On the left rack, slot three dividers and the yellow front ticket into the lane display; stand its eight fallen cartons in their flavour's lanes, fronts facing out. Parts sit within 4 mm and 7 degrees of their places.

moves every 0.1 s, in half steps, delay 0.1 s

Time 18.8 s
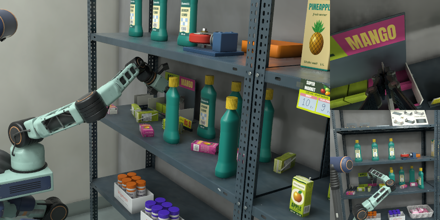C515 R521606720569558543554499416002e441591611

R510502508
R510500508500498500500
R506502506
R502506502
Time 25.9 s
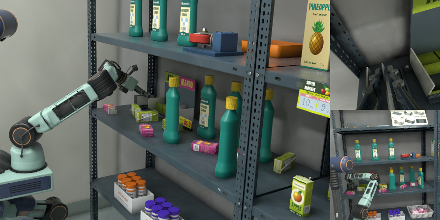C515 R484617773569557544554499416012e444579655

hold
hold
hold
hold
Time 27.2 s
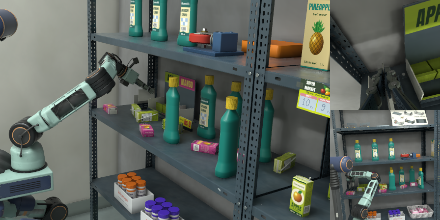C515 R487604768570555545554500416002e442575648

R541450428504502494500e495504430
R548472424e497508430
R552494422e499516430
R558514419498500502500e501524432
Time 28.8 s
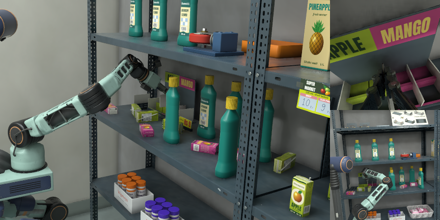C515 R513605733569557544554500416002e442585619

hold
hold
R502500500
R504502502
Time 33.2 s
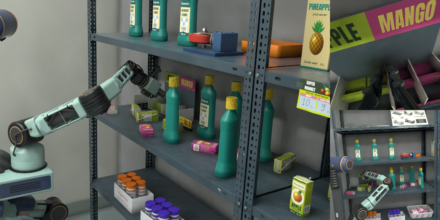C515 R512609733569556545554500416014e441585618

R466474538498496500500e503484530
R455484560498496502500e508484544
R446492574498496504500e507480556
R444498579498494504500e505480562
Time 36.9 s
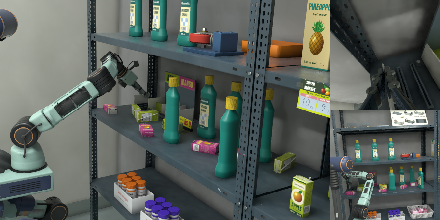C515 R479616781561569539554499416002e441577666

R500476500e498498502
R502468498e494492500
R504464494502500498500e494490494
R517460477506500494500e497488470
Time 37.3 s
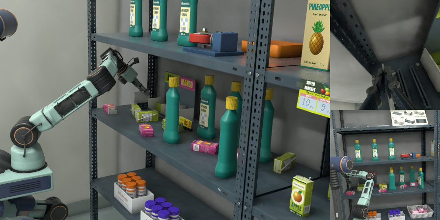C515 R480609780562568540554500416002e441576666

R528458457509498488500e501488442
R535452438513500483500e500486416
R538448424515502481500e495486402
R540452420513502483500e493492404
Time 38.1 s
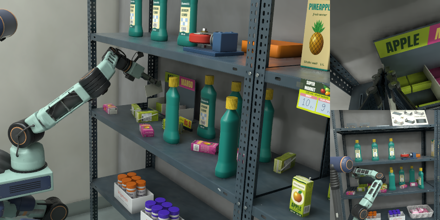C515 R497597752572553546554500416002e440575634

R548534458491502512500
R537530470492502510500
R525522481494500506500
R510514492
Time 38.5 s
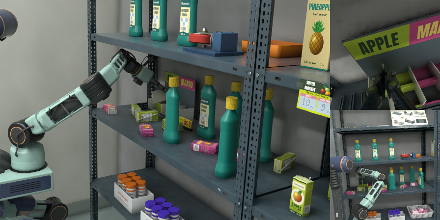C515 R504603747569559543553499415002e441578631

R504508498
R500504500
hold
R500500500
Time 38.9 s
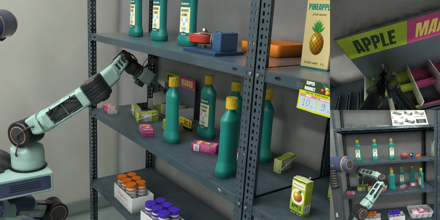C515 R505604746569559542553499415002e442578631

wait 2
R502500502
R504502504
R506506504502498500500
R504510502
R502512500
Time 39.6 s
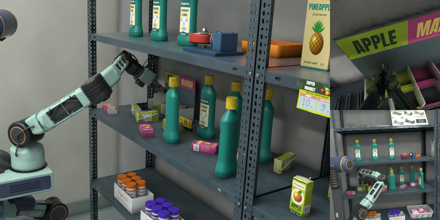C515 R506605747568559543554500416002e442579631

R500512500498500504500
R502512502496500508500
R504512502496500508500
R504512502496500508500
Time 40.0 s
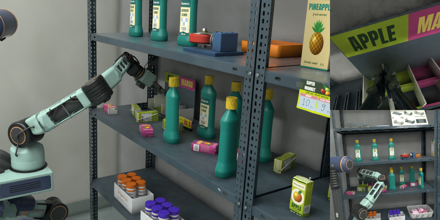C515 R506608747566563542554500416002e443580632

R504510502496500508500
R504510502496500506500
R504512502496500506500
R502512502e508510510
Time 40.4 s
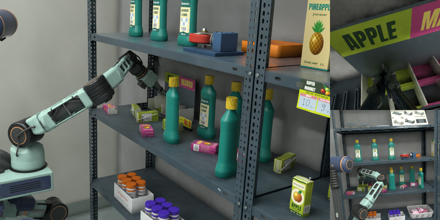C515 R507610748563567540554500416002e444580635

R500512502498500502500
R500512500
R500510500
R500510500
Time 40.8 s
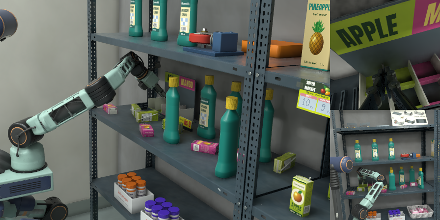C515 R507612748562568539554499416002e445582635

R500512500
R500512500
R500512500
R500512500
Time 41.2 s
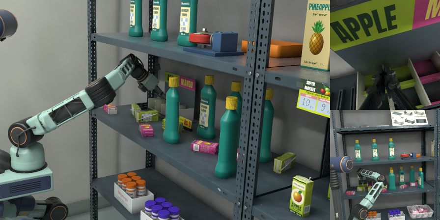C515 R507615748562568539554499416002e445582635

R500510500
hold
hold
R500500500
hold
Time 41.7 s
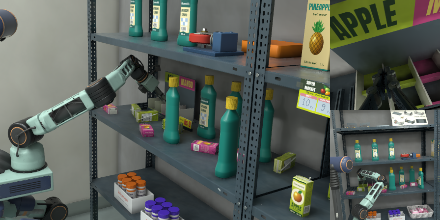C515 R507616748562568539554499416002e445582635

hold
hold
R500500500500500500510
R500500500500500500508
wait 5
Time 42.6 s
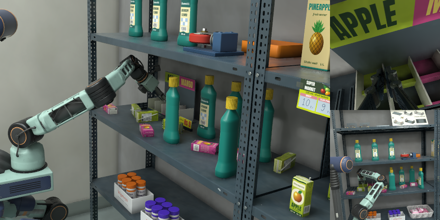C515 R507616748562568539554499416014e445582635

hold
R500498500
R494490496
R488478491
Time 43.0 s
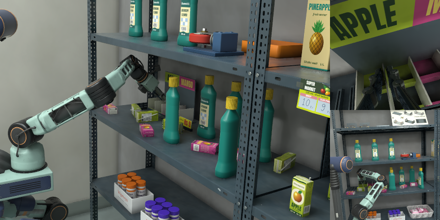C515 R506615747562568539554499416014e445582635

R484466489502500498500
R487460485504500496500
R491462476506500492500e488494465
R500470462508500490500
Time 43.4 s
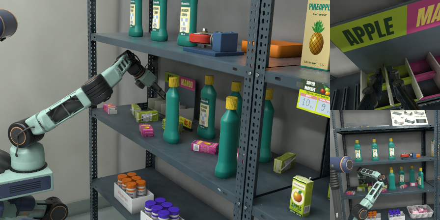C515 R503606743564564542554500416014e442579630

R509480440506500492500
R514488421504500494506e480514425
R518496409e480522421
R521500401500500500533e478526423
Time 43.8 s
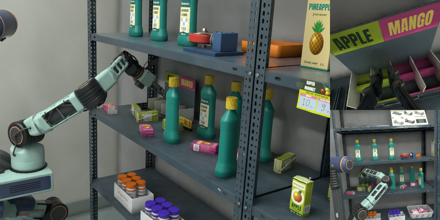C515 R507604725567560544554501416023e437582614

R523502401498500502500e475528429
R523506401498500502540e473530433
R523508403498500502533e473530437
R523512401498500502540e473532441
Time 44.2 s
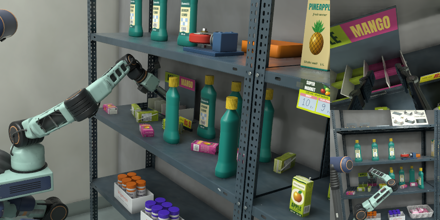C515 R511605706566562543554500416067e432589598

R523516403496500504532e473534445
R522518405496502504523e474534453
R520514417
R517514431
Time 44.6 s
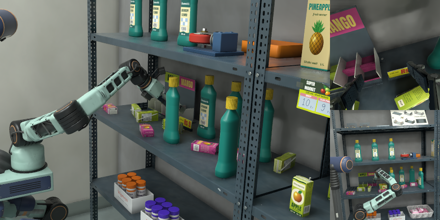C515 R516608686565564542554500416105e426596588

R512510453498500502500
R507508470
R503504486
hold
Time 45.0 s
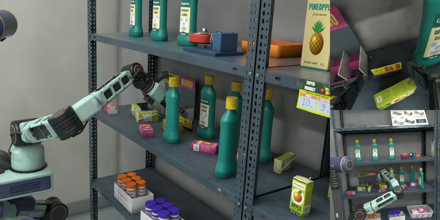C515 R518610679564564542555500416105e423598584

hold
R510510506
R519522513e518512509
R525530515e522516511
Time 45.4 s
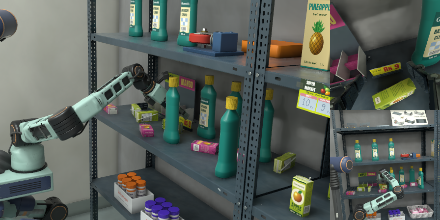C515 R521613681564564541554500416105e425599585

R525530515e520514511
R521526513
R516522511
R514518509
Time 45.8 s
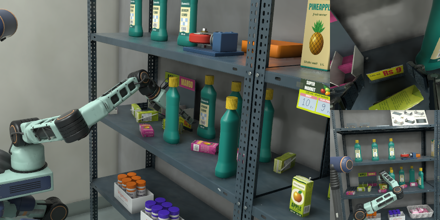C515 R525619683564564541554500416105e429602587

R512516509
R506510504
hold
hold
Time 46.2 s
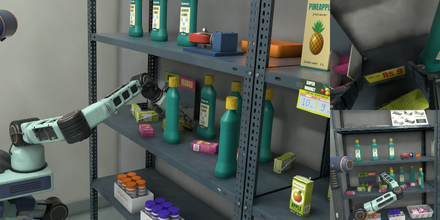C515 R526620684564564541554500416105e430602588

R500500500500500500483
hold
hold
hold
hold
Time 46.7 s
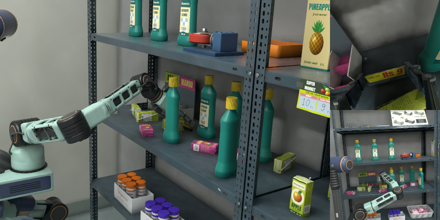C515 R526620684564564541554500416090e430602588

hold
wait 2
R500488500
R500474498
R498464496
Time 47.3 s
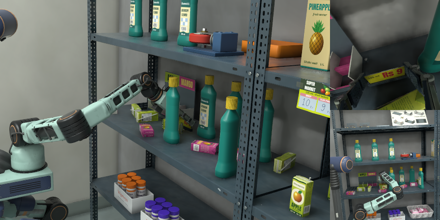C515 R526618684564564541554500416090e429601589

R494462496e498488504
R480462503e496486502
R467468512
R452474538
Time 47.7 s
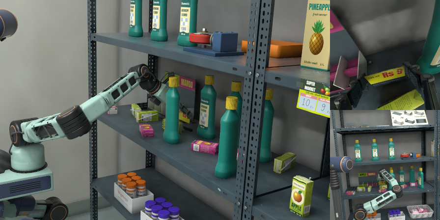C515 R521609685565564541554500416090e428597589

R445484561e499468518
R440490583498498500500e509466530
R440496589e512462539
R441502597500500498500e514458547
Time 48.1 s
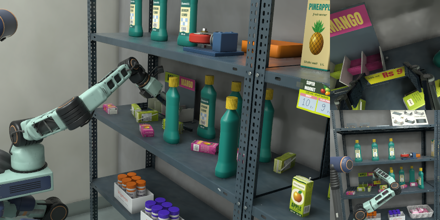C515 R508608703565565541554498416090e429589595

R447508596e518462553
R456514588e522472553
R469520573502498502500e522482547
R483520553e518492535
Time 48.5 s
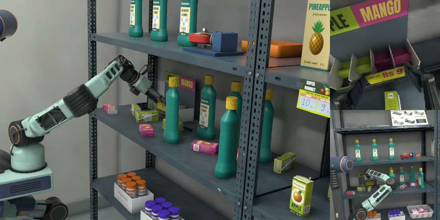C515 R499611721565564541554499416090e433583606

R490516536e513498525
R495510516
R498510504
hold
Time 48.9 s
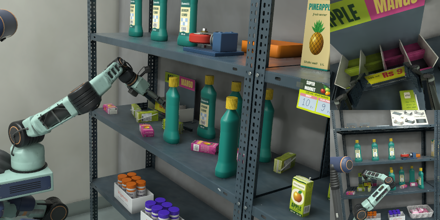C515 R498613724565564541555499416090e435582609

hold
hold
R500502500
R500506500
R498510500502502498500
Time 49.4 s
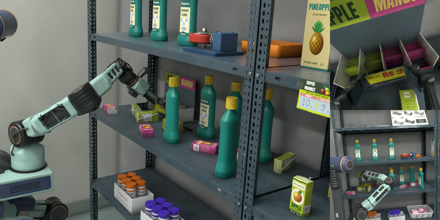C515 R498614724564564542555499416090e435583609

R500510500
R502510500
R504508500
R504506502
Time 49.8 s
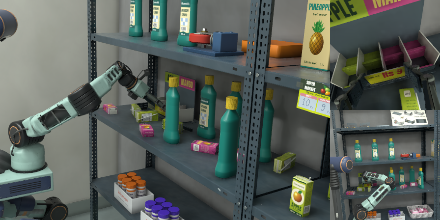C515 R499616724565563542554500416090e435583608

R504506504
R502508502
R502510500
R500512500
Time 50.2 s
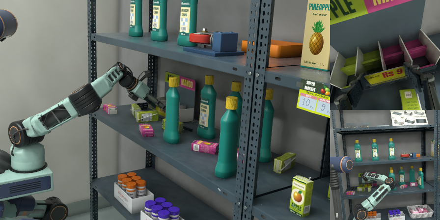C515 R499618724565563542554500416090e436584609

R500512500
R500512500
R500508500
hold
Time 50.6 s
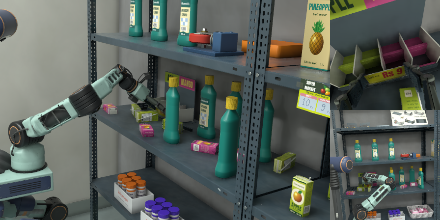C515 R499620724566563542554500416090e436584608

hold
R502504500
R504504502500500500503
hold
R502502500
R490490494
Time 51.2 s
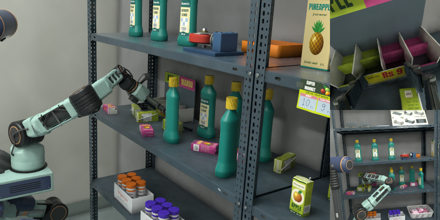C515 R499620724566563542554500416093e436584609

R479482487
R475478483e487494485
R477476481e487496483
R490476467498502504500e483496481
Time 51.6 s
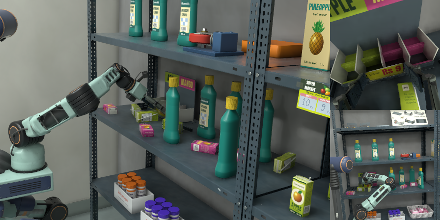C515 R495616721566563542554500416093e433583605

R498476454496506506500e479494477
R497478432496510510500e473496469
R492480416497514514503e466498460
R489488403497518518500e462498458
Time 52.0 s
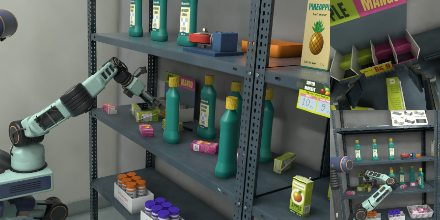C515 R494611707564568536548501412094e427582598

R487496399495518520510e462498462
R485500399493518520500e462498464
R485504397491520518510e461500468
R485506397491520518500e461498470
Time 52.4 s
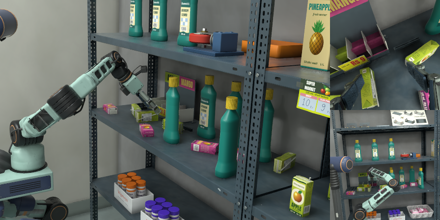C515 R491610688559577526537503407106e418583590

R485508399491520518505e463498474
R486506413491518516500e469498479
R489506427493516514500
R492504448496512510500
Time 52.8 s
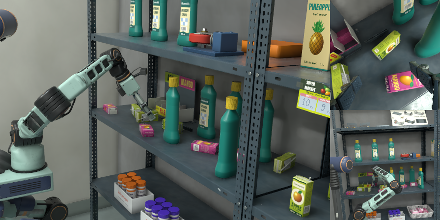C515 R488612668552584514524501403115e411583584

R494504468496506506500
R497502484
R500500494498502502500
hold
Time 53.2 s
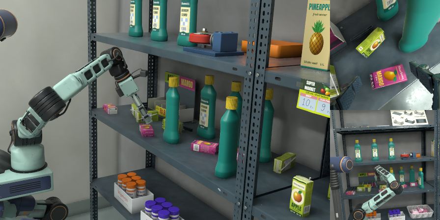C515 R487612661549587510520500402115e409582583

hold
hold
R500514500500498500500
R500530500
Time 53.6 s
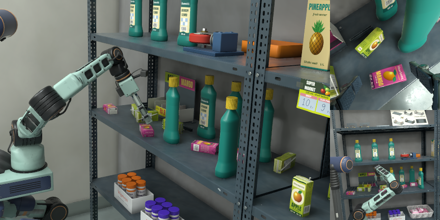C515 R487612662549587509520500402115e409582583

R502544500500496500500
R500548502e505526486
R500540500500498500500
R500528500500498500500
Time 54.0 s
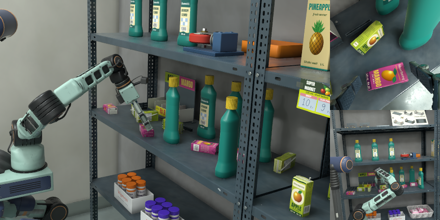C515 R487622662549587511522500402115e410587581

R498514500
hold
R500500500
R500500500500500500477
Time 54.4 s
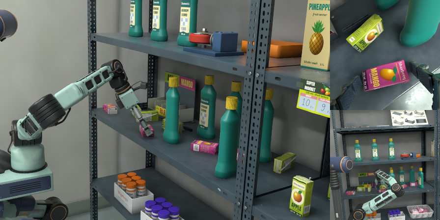C515 R487624662549587511523500403115e410588580

R500500500
hold
hold
hold
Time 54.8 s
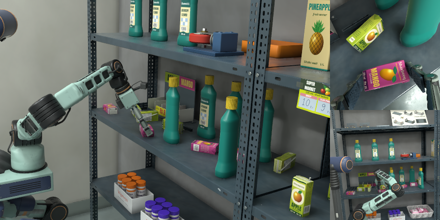C515 R487624662549587511523500403094e410588580

hold
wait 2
R498492502
R494484506500498500500
R481480515500496500500
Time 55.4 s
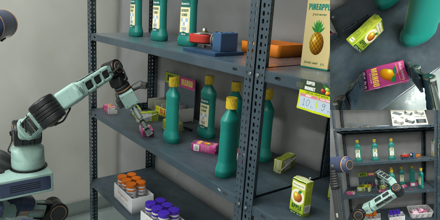C515 R486623662548587511523500403094e410587581

R467484524500494500500
R459494528500492500500e500498500
R459504528500490500500
R469510523
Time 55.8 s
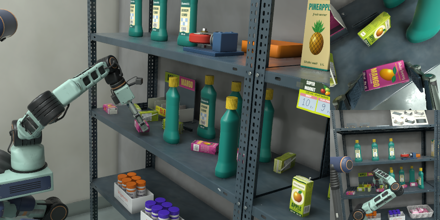C515 R478622668548587514529499404093e409586581

R483510513500496500500
R494510506
R498510502
R500508500
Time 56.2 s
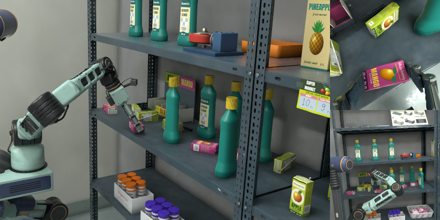C515 R476624669548587514530499405093e409586581

R500502500
hold
hold
R500500500500500500521
hold
